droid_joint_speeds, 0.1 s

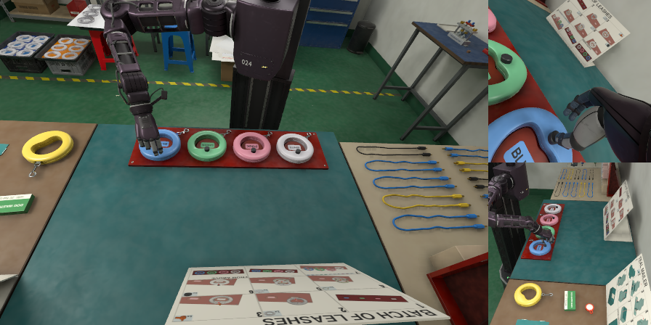R joints 75 76 -97 118 71 -36 7, 432 -231 65, 0 0 -100, 77 64 0, 28, tips 12 19 105, 20 60 105, 5 60 106, -9 34 55, -19 34 49. Torso joints 649. Base. Camera 864 138 648, -63 -11 -77, -28 95 10

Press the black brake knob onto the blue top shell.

[-0.07, -0.04, -0.02, -0.06, -0.06, 0.08, 0.01, 0.65, 0.000, 0.000, 0.000, 0.000, 0.000, 0.000, 0.000, 0.000, 0.000, 0.000, 0.000, 0.000, 0.000, 0.000, 0.000, 0.000, 0.000, 0.000, 0.00]
